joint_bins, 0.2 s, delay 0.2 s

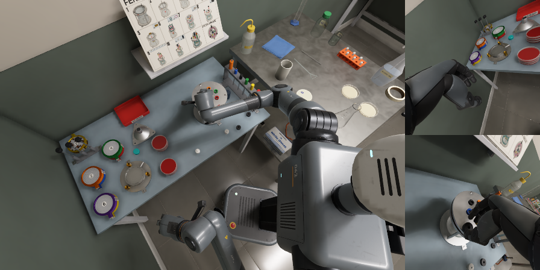R joints 4 54 -16 116 18 -112 110, 463 -442 202, 1 0 -100, 5 -100 0, 28, tips 18 23 123, 25 67 124, 6 69 124, -13 42 58. L joints 9 27 -34 133 2 -97 46, 475 132 245, 1 1 -100, -100 -3 -1, 37, tips 17 -20 124, 26 -73 125, 6 -73 125, -13 -40 66. Torso joints 782. Base. Camera 355 91 1043, 9 -39 -92, -98 -18 -2

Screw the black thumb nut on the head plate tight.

91 151 150 142 140 197 69 96 128 128 128 128 128 128 128 129 128 128 128 129 128 128 129 127 129 129 128 98 128 128 128 128 128 128 128 128 128 128 128 128 128 128 128 128
